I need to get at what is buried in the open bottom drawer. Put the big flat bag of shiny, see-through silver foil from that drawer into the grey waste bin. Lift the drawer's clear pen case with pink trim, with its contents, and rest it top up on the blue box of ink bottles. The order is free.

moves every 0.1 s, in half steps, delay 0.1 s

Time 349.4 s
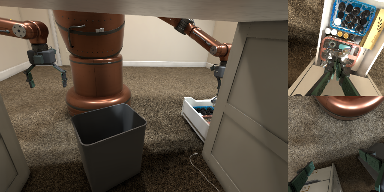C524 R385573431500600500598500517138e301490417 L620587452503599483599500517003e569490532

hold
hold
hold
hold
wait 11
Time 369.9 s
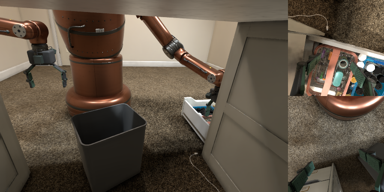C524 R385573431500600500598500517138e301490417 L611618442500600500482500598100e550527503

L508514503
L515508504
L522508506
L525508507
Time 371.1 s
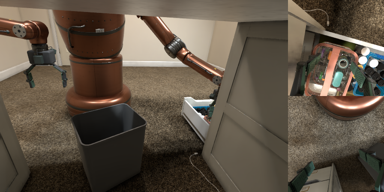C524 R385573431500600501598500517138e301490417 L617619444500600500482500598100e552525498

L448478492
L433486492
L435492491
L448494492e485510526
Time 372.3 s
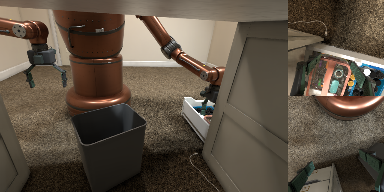C524 R385573431500600500598500517138e301490417 L603615441501600500483500599100e548528509

L499518498
L499526498
L500526500
L500524500
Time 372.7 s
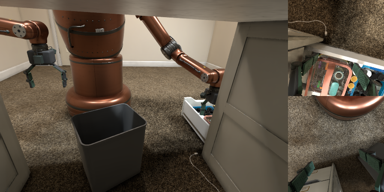C524 R385573431500600500598500517138e301490417 L603618441500600500482500598117e548529507

L500524500
L498524501
L500522500
L500516500
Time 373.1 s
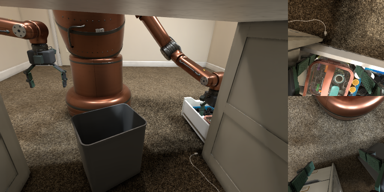C524 R385573431500600500598500517138e301490417 L603622441500600500482500598127e547529505

hold
hold
hold
L500510500
L500522500
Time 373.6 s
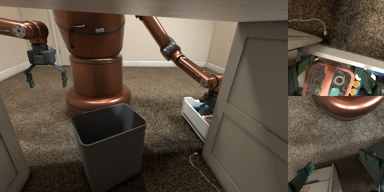C524 R385573431500600500598500517138e301490417 L603624441500600500482500598127e546530504

L500534500
L500538500
L501536502
L500532500
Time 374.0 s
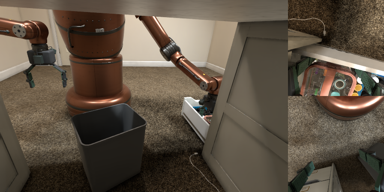C524 R385573431500600500598500517138e301490417 L603628441500600500482500598127e546530501

L501526497
L501524497
L500518496
L500512496
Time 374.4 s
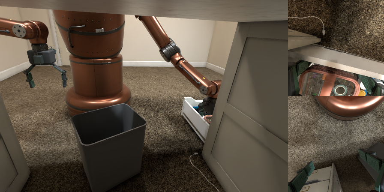C524 R385573431500600500598500517138e301490417 L603633441500600500482500598127e545531498

hold
L501502497
hold
hold
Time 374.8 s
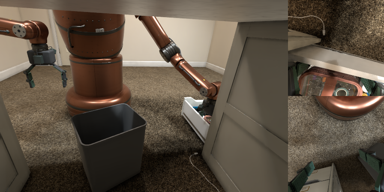C524 R385573431500600500598500517138e301490417 L603635440500600500482500598127e545531496

hold
L500498500500500500511
hold
hold
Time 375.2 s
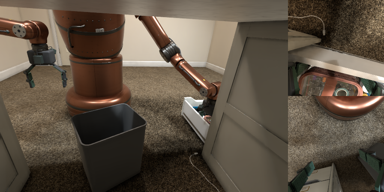C524 R385573431500600500598500517138e301490417 L603635440500600500482500598130e545531496

hold
hold
L503500501499500503500
L505502502499500507500
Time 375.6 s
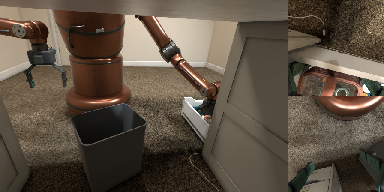C524 R385573431500600500598500517138e301490417 L603635440500600500482500598138e545531496

L510502502498500510500
L510500502498500510500
L510498502499500507500
L509498500
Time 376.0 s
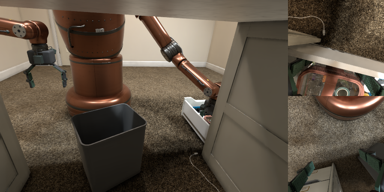C524 R385573431500600500598500517138e301490417 L605636441495600499482500598138e546530492

L507498501
hold
hold
hold
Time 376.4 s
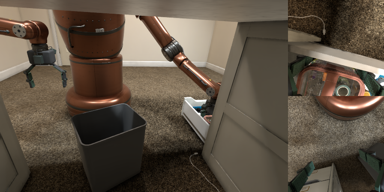C524 R385573431500600500598500517138e301490417 L606635441494600499482500598138e547528490

hold
hold
hold
L502500499
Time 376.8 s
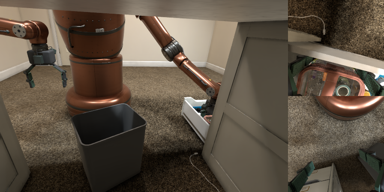C524 R385573431500600500598500517138e301490417 L606635441494600499482500598138e547528490

L504500500
hold
L505498502
L505498502
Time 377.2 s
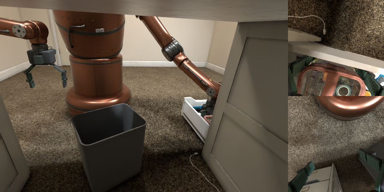C524 R385573431500600500598500517138e301490417 L606636441494600499483500598138e547528490

hold
hold
hold
L501498502499500507500
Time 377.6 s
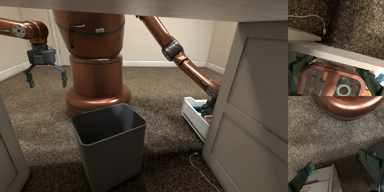C524 R385573431500600500598500517138e301490417 L607635441494600499483500598138e547528489

L498498501499500512500
L498498501
hold
hold
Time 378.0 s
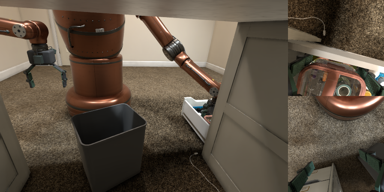C524 R385573431500600500598500517138e301490417 L606635441489599498483500598138e548527486

hold
L501498502499500503490
L501498502499500503490
L501498502499500503490
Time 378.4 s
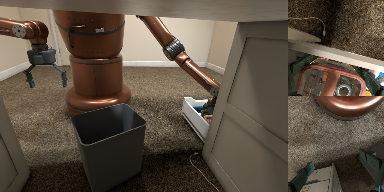C524 R385573431500600500598500517138e301490417 L606635441489599498483500598138e548527486

L501500502500500500500
hold
hold
hold
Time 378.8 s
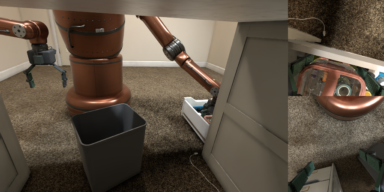C524 R385573431500600500598500517138e301490417 L606635441488599498483500598136e549526486

hold
hold
L498500501
L496500500
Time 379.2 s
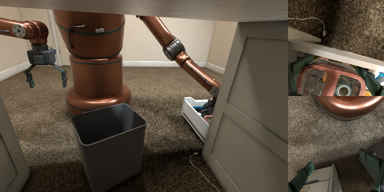C524 R385573431500600500598500517138e301490417 L606635441489599498483500598136e549526486

hold
hold
hold
hold
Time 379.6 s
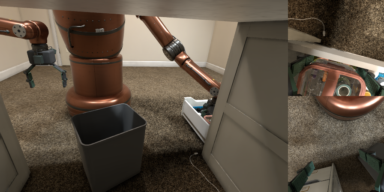C524 R385573431500600500598500517138e301490417 L606635441489599498483500598136e548527487

hold
hold
hold
L498498501496500500500
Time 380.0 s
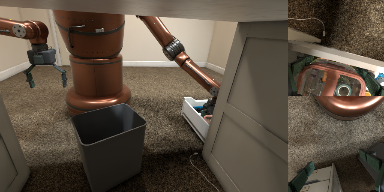C524 R385573431500600500598500517138e301490417 L606635441489599498483500598136e548527487

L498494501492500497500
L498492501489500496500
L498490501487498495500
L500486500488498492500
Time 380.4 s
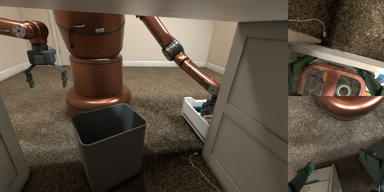C524 R385573431500600501598500517138e301490417 L605634441489599495483503598136e548528491

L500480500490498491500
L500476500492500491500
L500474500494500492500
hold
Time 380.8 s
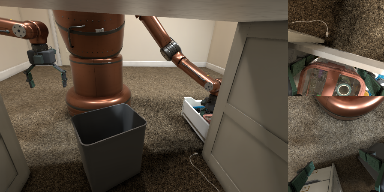C524 R385573431500600500598500517138e301490417 L605631441494599489483510598138e546530500

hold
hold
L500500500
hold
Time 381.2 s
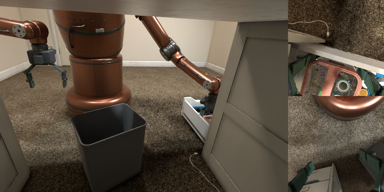C524 R385573431500600500598500517138e301490417 L605630441496599488483511598138e546530503

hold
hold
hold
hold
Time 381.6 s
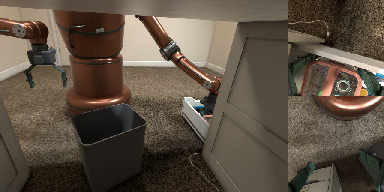C524 R385573431500600500598500517138e301490417 L605630441495599488483511598137e546530503

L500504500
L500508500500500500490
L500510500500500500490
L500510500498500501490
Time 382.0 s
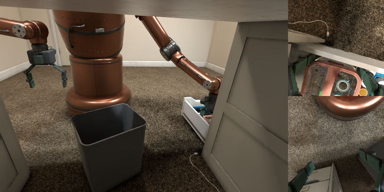C524 R385573431500600500598500517138e301490417 L605630441496599488483511598133e546530503

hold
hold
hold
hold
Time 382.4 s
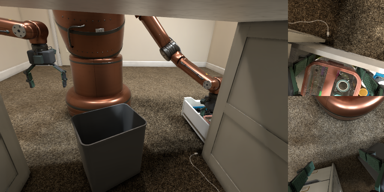C524 R385573431500600500598500517138e301490417 L605630441496599488483511598133e546530503

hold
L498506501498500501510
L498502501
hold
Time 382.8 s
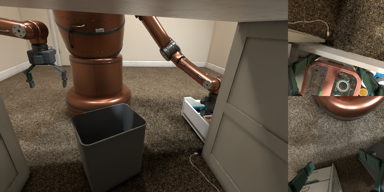C524 R385573431500600501598500517138e301490417 L605630441496599488483511598135e546530503

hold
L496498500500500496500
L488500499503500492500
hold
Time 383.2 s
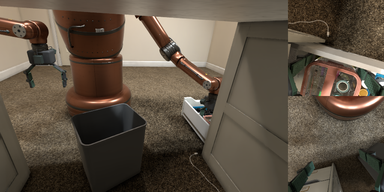C524 R385573431500600500598500517138e301490417 L605630441496599488483511598138e546530503

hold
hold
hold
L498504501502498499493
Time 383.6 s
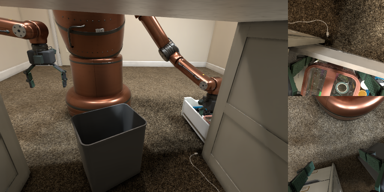C524 R385573431500600500598500517138e301490417 L604630441499599489483510598138e544531505

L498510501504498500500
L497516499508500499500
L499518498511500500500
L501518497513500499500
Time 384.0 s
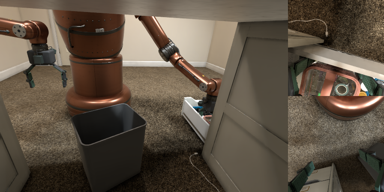C524 R385573431500600500598500517138e301490417 L603632441499600491482508598131e544532503

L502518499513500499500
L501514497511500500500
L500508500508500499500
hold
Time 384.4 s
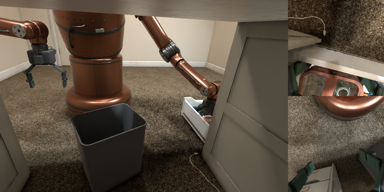C524 R385573431500600500598500517138e301490417 L603635440499600499482501598131e544531497

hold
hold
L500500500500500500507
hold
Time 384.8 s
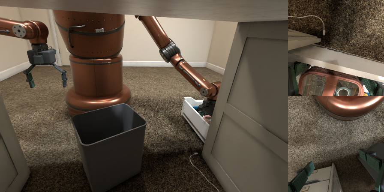C524 R385573431500600500598500517138e301490417 L603635440500600500482500598131e544531495

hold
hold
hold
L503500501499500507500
